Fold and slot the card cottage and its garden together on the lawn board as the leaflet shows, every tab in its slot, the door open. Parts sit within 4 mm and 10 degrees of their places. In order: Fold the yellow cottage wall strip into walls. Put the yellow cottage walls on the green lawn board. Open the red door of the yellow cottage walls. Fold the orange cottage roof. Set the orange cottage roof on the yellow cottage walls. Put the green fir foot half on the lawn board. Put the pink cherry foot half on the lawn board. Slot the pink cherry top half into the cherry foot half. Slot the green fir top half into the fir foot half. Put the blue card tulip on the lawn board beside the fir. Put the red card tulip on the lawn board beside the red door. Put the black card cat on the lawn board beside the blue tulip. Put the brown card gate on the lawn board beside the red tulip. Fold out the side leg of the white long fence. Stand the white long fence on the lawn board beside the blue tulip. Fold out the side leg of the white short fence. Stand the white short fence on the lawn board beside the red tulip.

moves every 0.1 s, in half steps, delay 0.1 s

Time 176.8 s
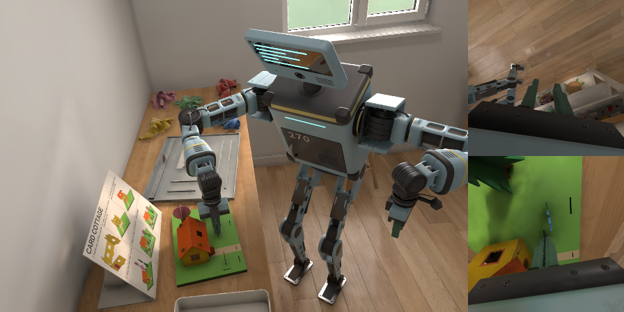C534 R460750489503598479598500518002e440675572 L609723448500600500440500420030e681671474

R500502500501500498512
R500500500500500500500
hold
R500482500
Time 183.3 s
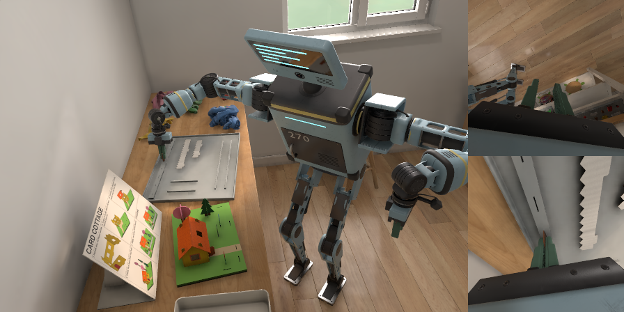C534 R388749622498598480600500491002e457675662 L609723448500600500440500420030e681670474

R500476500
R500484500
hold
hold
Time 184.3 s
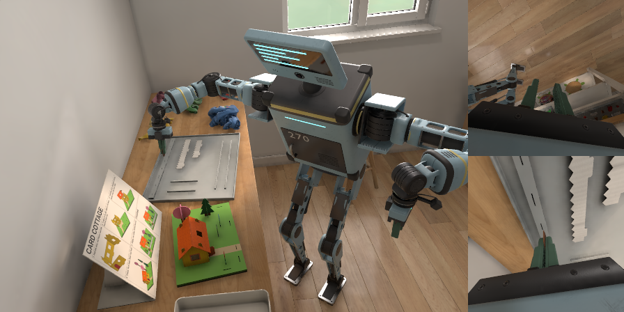C534 R391740621498598479600501492002e461675666 L609723448500600500440500420030e681670474

R567476419501496498500e508508505
R569486408499494497500
R571490405498494499500
R572490406500496500500
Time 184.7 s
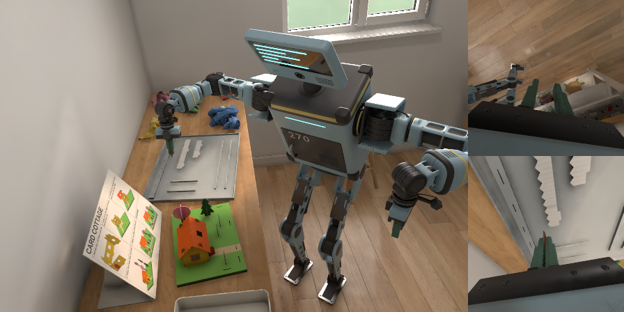C534 R407733603499598480600500495002e462675667 L609723448500600500440500420030e681670474

R570488407500496500500
R571490405498494499500e470496469
R571490405498494499500e466496465
R570488407498496499500e457492455
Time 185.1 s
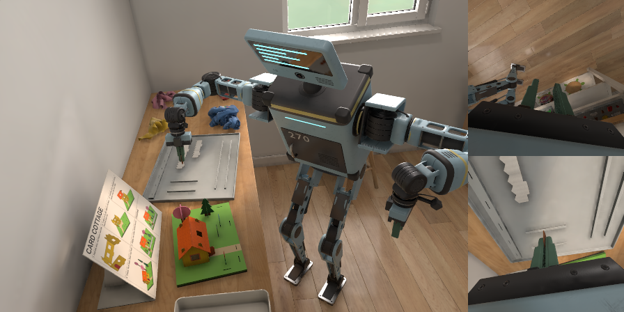C534 R421731584499598480600501498002e458674663 L609723448500600500440500420030e681671474

R570488407498496499500
R571490408500494500500
R571490405500494500500
R571490405
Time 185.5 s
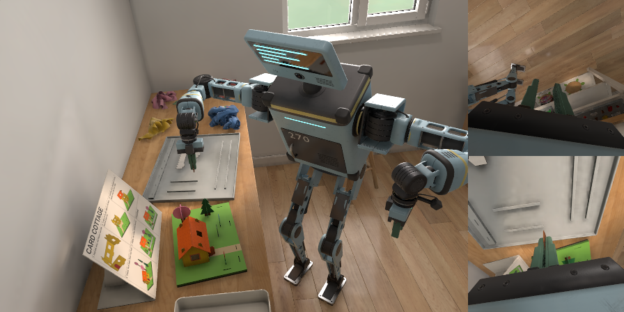C534 R436729564500598480600501502002e448671651 L609723448500600500440500420030e681671474

R570490407498496499500e453474405
R570490407498494499500e460472393
R568488406500494500500
R566494405
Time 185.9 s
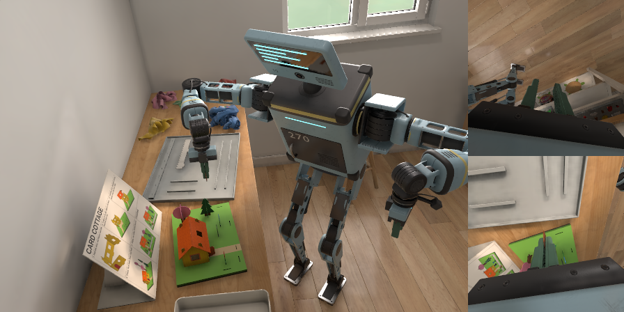C534 R452726543501598479600501506002e437666629 L609723448500600500440500420030e681671474

R558498402498496499500
R552502398498494499500e494484381
R542508394500494500500
R535512390500494500500
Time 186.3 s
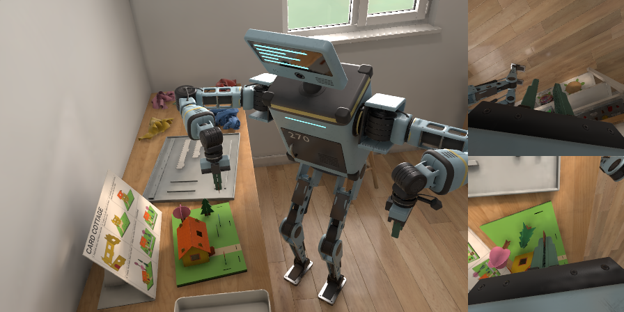C534 R465726521502598480600500509002e434663602 L609723448500600500440500420030e681671474

R531518390497494501500
R527518388497494501500
R524518385497494501500
R522520389497494501500e543510400
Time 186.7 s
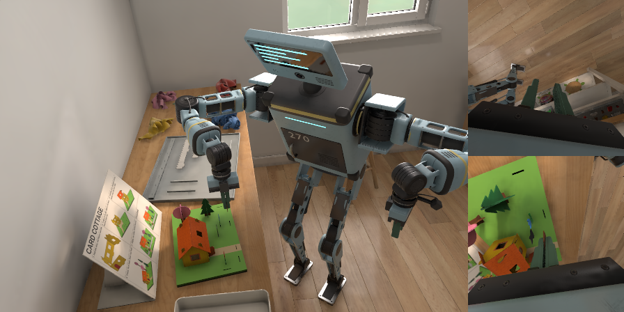C534 R473730494503598480599500514002e440665571 L609723448500600500440500420030e681671474

R521526402
R516530421499496502500
R509542451
R502552478
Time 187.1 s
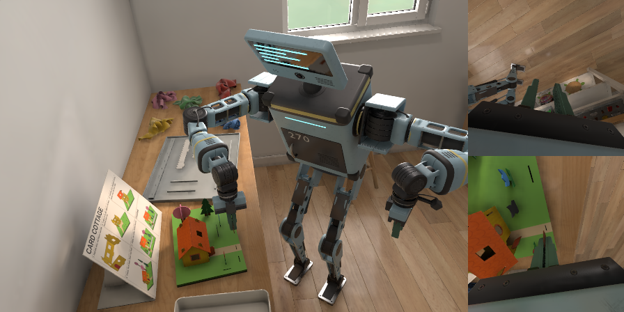C534 R477735475503598480599500517002e448668557 L609723448500600500440500420030e681671474

R497552493498500499500
R497540498
R497524501
hold
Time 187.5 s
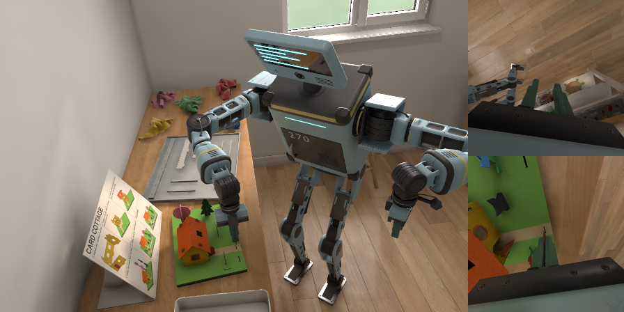C534 R477745472504598479598500518002e450674554 L609723448500600500440500420030e681671474

hold
R499500502
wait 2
R500504500
R500508500
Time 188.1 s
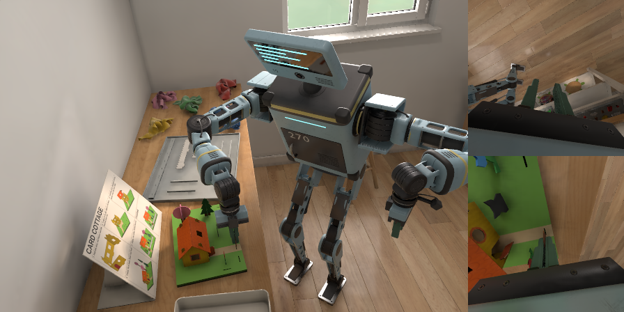C534 R477746472504598479598500518002e450675554 L609723448500600500440500420030e681671474

R500512500
R500512500501500503500
R500514500
R500514500
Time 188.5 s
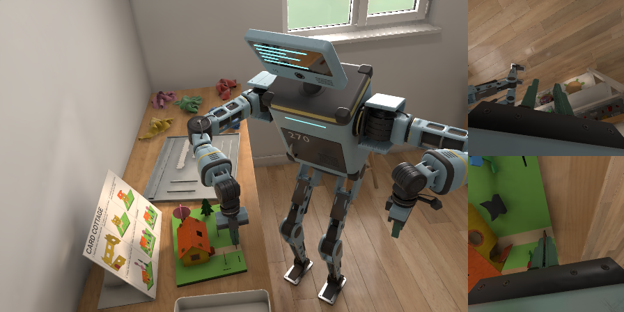C534 R477749472502598480598501518002e451676553 L609723448500600500440500420030e681671474

R500514500
R500512500
R499512502
R499508502
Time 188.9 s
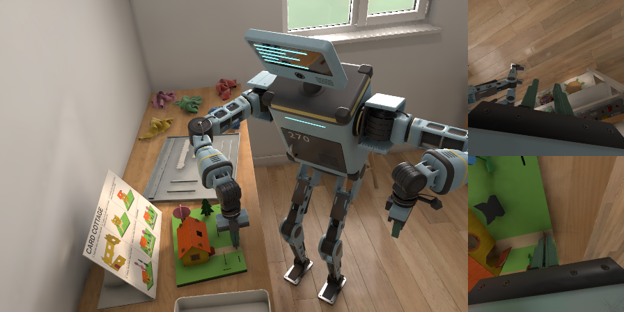C534 R477751472502598480598501518002e451677553 L609723448500600500440500420030e681671474

hold
R500504500
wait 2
R499504502500500500514
R499504502500500500512
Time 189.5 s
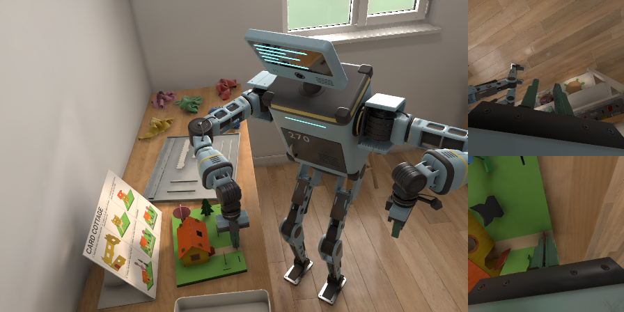C534 R477752473502598480598501518007e451678553 L609723448500600500440500420030e681671474

R500504500
hold
R501482498
R500452500
